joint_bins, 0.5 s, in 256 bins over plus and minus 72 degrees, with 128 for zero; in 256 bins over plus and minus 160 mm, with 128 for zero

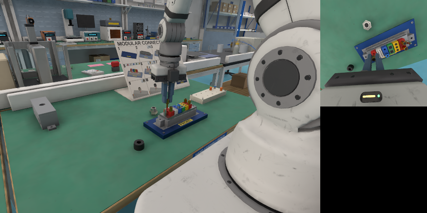R joints 20 26 128 0 26 -1, 444 -135 104, 1 0 -100, -33 -94 0, 11. Torso joints 529. Base. Camera 26 275 346, 67 -61 -42, -66 -75 4

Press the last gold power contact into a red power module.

128 130 128 128 126 128 0 128 128 128 128
